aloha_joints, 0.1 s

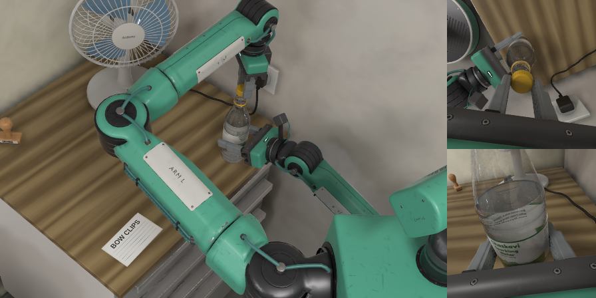R joints 32 -12 -47 84 -160 37 -2, 623 288 960, 56 79 -24, 82 -58 -1, 63. L joints 101 46 -85 93 -83 102 152, 620 271 1130, 1 1 -100, 97 25 1, 30. Torso joints 644. Camera -457 429 2150, 65 -8 -75, -2 -100 8
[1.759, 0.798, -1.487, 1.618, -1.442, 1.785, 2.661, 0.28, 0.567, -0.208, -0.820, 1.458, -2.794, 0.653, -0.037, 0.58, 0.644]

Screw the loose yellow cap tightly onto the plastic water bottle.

[1.759, 0.795, -1.486, 1.616, -1.441, 1.787, 2.662, 0.19, 0.566, -0.207, -0.820, 1.461, -2.794, 0.655, -0.037, 0.54, 0.644]
